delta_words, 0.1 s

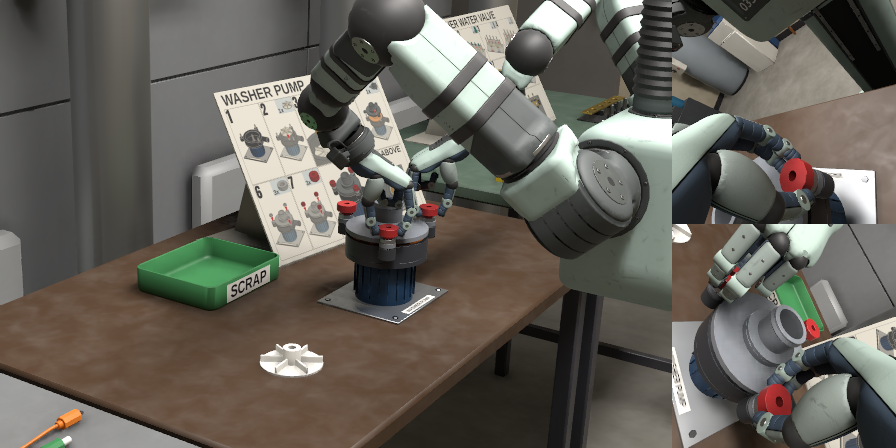R 159 508 1618, 1 100 0, -100 1 6, 22, tips 13 22 104, 20 56 105, 5 57 105, -8 34 54. L 91 506 1515, 0 100 -1, -97 0 -23, 22, tips 12 -21 104, 20 -56 105, 5 -57 105, -8 -34 54. Base. Camera 643, 1 32 95, 100 -3 0

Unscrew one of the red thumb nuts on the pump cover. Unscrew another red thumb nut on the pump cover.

R right 1 near 1 tipnear 1 ccw 25 close 16t501513496i499494499m500492498r500500499 L right 2 up 1 ccw 25 close 15t503490498i499505499m500505499r500500499 B500500500
